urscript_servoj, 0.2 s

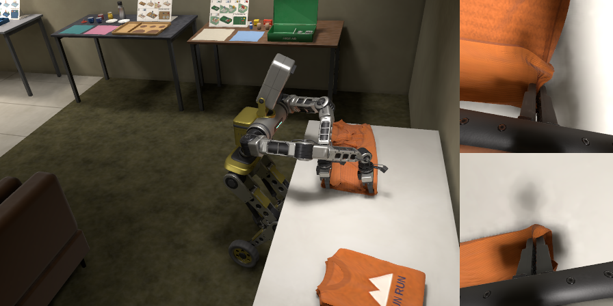R joints 103 10 -122 55 111 -60 30, 628 -90 798, 26 5 -96, 18 -98 -1, 4. L joints 109 -16 -115 71 109 -69 91, 426 -134 797, 15 2 -99, 18 -98 0, 4. Torso joints 260. Base. Camera 821 -1704 2133, -42 70 -57, 88 46 -9
servoj([1.7911, 0.1707, -2.1346, 0.9523, 1.9378, -1.0538, 0.5225]) # right
rq_move(247) # right
servoj([1.8960, -0.2752, -2.0075, 1.2400, 1.9083, -1.2041, 1.5860]) # left
rq_move(245) # left
set_torso([0.260])
set_base([0.000, 0.000, 0.0000])

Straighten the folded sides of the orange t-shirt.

servoj([1.8173, 0.1550, -2.1290, 0.9698, 1.9278, -1.0687, 0.5557]) # right
rq_move(255) # right
servoj([1.9451, -0.2362, -2.0008, 1.3269, 1.8932, -1.2018, 1.6289]) # left
rq_move(255) # left
set_base([0.000, 0.000, 0.0002])
